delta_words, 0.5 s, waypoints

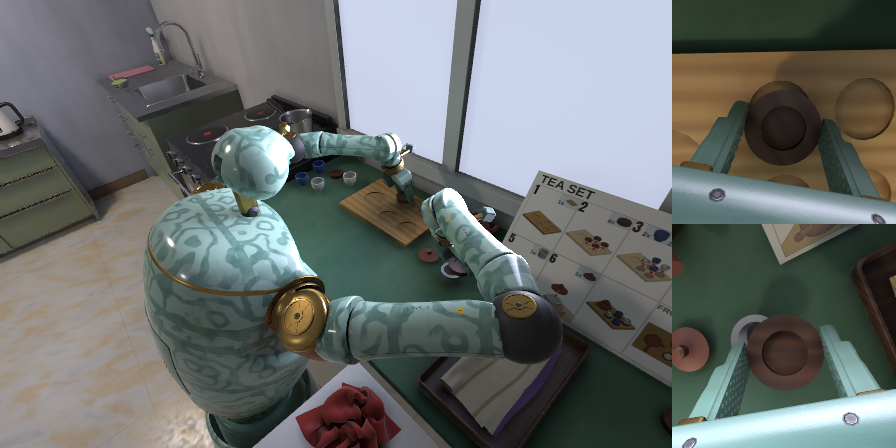R 235 636 577, 31 94 16, 44 1 -90, 58. L 156 675 941, 31 94 13, 42 -1 -91, 57. Base. Camera 1519, -8 64 77, 99 12 0

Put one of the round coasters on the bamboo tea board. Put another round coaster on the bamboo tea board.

R right 0 close 10 L right 2 down 11 away 2 close 10 B500500500
